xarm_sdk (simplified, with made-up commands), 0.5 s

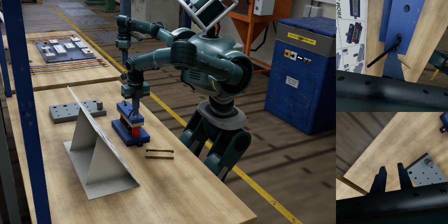R 288 -401 242, -1 0 -100, 49 87 0, 26. L 390 29 162, -1 0 -100, -100 -2 1, 0. Base. Camera 859 1292 809, -40 -81 -43, -90 43 4
right.set_servo_cartesian([288.4, -401.3, 242.3, -179.8, -0.4, 150.5])
right.set_gripper_position(199)
left.set_servo_cartesian([389.8, 29.4, 162.2, 179.5, -0.3, -89.1])
left.set_gripper_position(0)
base.move(0.0, 0.0, 0.0)

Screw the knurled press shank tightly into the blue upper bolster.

right.set_servo_cartesian([288.1, -401.3, 242.4, -179.8, -0.4, 150.5])
left.set_servo_cartesian([385.4, 10.7, 181.0, 179.4, -2.1, -108.7])
left.set_gripper_position(201)
